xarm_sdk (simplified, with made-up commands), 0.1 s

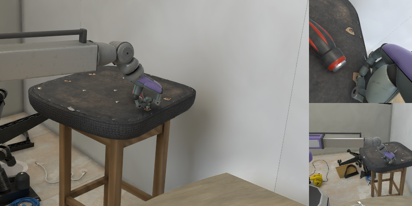R 555 728 201, -2 2 -100, 76 65 0, 0, tips 18 38 102, 20 57 103, 7 34 80, -9 30 73, -17 31 65. Camera 964 -713 783, -24 90 -35, 96 28 7
arm.set_servo_cartesian([554.9, 728.4, 200.5, 180.0, -1.5, 130.9])
arm.set_gripper_position(0)
arm.move_thumb(17.5, 38.1, 102.4)
arm.move_index(19.8, 57.2, 102.5)
arm.move_middle(6.7, 34.1, 79.8)
arm.move_ring(-8.6, 30.0, 72.7)
arm.move_little(-17.5, 30.9, 64.6)

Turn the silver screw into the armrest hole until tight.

arm.set_servo_cartesian([553.7, 728.4, 197.6, 180.0, -7.5, 99.0])
arm.move_thumb(18.3, 39.8, 101.8)
arm.move_index(20.2, 53.9, 101.5)
arm.move_middle(6.7, 34.2, 80.3)
arm.move_ring(-8.8, 30.0, 72.0)
arm.move_little(-16.5, 31.0, 64.6)
